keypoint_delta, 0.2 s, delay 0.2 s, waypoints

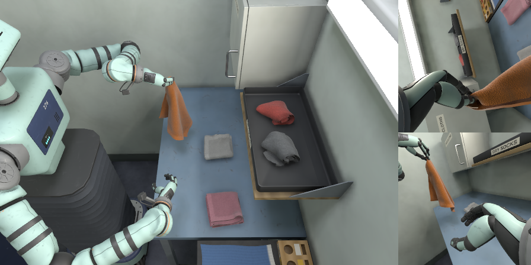R -162 870 485, -52 50 69, 80 0 60, 40, tips 13 13 104, 18 65 105, 3 66 105. L -127 654 792, 52 56 65, -83 14 54, 0, tips 16 -32 105, 18 -44 106, 3 -41 104. Base. Camera 1072, -2 77 63, 100 2 0

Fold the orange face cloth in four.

R500500500496500497504500503t500500500i500501500m500500500 L500500500500500499500500499t500471486i498520490m501506496 B500500500
